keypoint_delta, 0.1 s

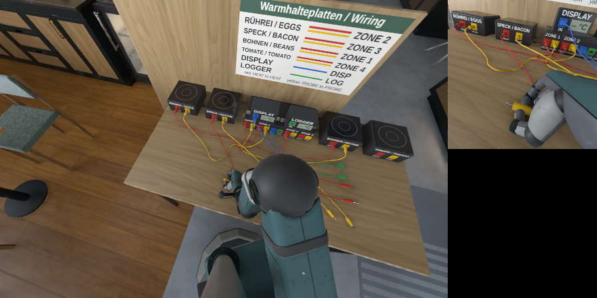R 11 783 246, -50 85 18, 36 0 93, 1, tips 19 35 106, 19 57 106, 6 44 64. Base. Head 75 62. Camera 1579, 0 88 47, 100 0 0

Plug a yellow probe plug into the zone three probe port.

R500501501502500504499500495t501517491i503486492m500501500 B500500500
